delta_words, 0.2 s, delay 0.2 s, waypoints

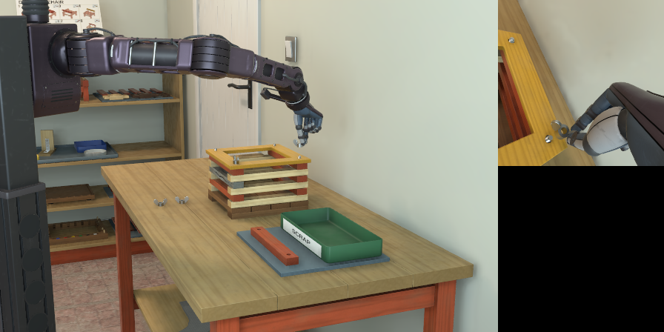R 149 345 1797, 0 100 0, 63 0 78, 0, tips 13 31 105, 14 43 106, 6 37 56, -8 34 50, -18 34 45. Base. Camera 544, 0 23 97, 100 1 0

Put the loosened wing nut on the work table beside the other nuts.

R left 5 up 15 tipaway 0t501507498i501493498m500500501r500500500l500500500 B500500500
